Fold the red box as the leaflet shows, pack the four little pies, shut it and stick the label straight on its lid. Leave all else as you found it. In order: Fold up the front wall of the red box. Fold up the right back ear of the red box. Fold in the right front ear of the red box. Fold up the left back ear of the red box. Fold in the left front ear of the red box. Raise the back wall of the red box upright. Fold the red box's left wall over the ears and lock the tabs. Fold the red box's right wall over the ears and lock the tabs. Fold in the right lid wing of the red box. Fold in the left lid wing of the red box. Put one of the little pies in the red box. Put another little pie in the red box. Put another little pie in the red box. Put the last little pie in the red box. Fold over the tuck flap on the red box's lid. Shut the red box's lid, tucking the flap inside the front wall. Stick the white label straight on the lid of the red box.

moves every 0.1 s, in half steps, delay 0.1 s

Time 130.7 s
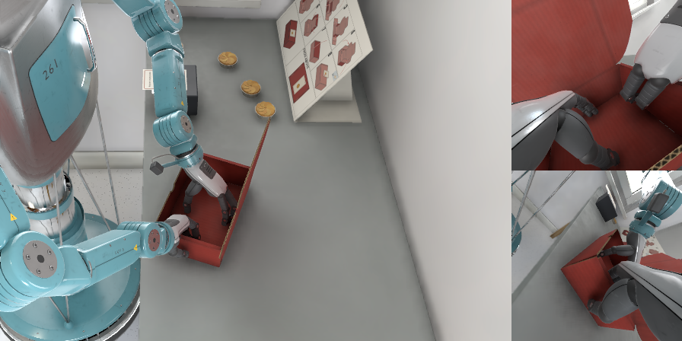C552 R492785415536593490528499596012t516543621i521570626m503570625e436694352 L502788442494596474405502530079t517496625i521405626m506400624e467722532

R497494479
R498494477
R498494477m501489496
R498494475
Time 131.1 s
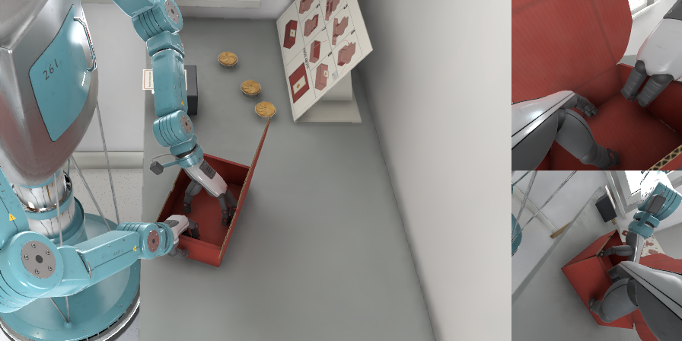C552 R492784414536593490528499596011t517545620i521571626m503571626e436693352 L502788442494596474405502530079t517497625i521405626m506400624e467722532

R498496475m501488496
R498496475
R497494472
hold
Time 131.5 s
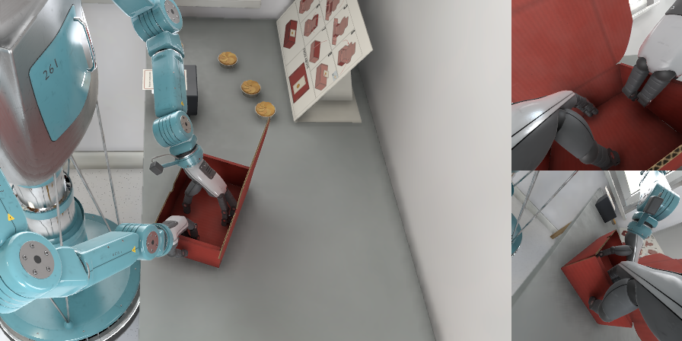C552 R492784414536593490528499596010t517547619i521572626m504572626e435692351 L502788442494596473405502530079t518497625i521405626m506400624e467722532

hold
hold
hold
L494536517
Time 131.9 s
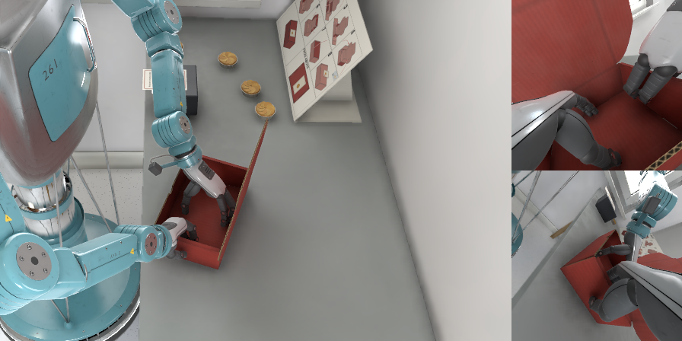C552 R491783413536593490528499596010t517547619i521572626m504572626e435692350 L501788442494596473405502530081t519498625i521405626m507399623e467722531

L495540521
R500498482
R499498479t501507497 L495540521
hold
